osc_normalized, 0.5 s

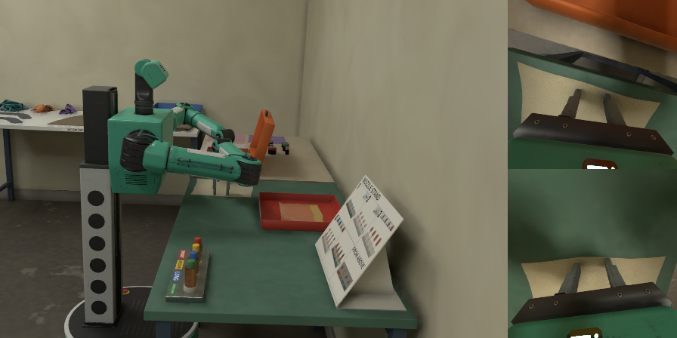R 362 145 14, 0 -1 -100, -100 -10 0, 46. L 367 362 14, 0 0 -100, 100 10 0, 43. Base. Camera 433 -2031 713, 3 97 -26, 100 -2 5

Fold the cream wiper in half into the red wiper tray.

[0.000, 0.000, 0.000, 0.008, -0.007, 0.003, 0.42, -0.006, -0.001, 0.000, 0.000, 0.000, 0.000, 0.42, 0.000, 0.000, 0.000]
